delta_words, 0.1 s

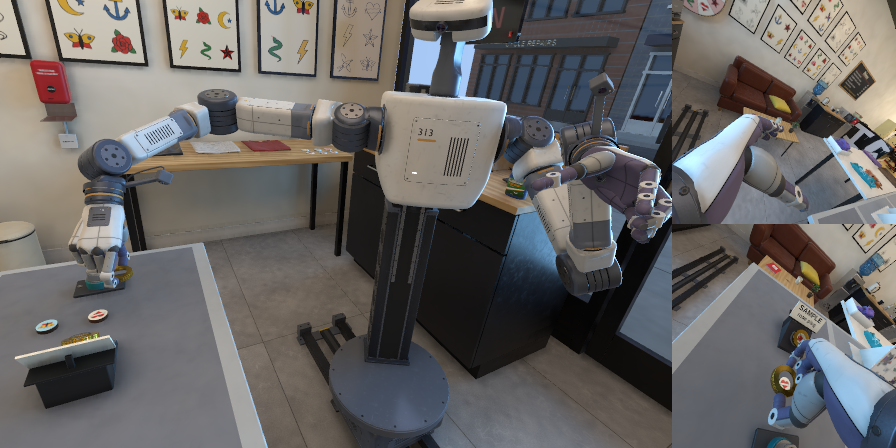R -382 382 542, 0 100 0, 28 0 -96, 26, tips 16 18 107, 16 75 107, 6 45 62, -10 42 56, -22 41 51. L 319 121 397, -83 28 -49, -50 4 87, 96, tips 15 12 123, 21 -106 124, 4 -106 125, -13 -107 122, -28 -104 102. Base. Camera 449, 3 41 91, 100 -7 0

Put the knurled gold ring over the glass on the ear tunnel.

R left 39 up 9 away 28 ccw 10 close 15t500505499i501495498m500500500r499502499l501499500 L right 0 B500500500
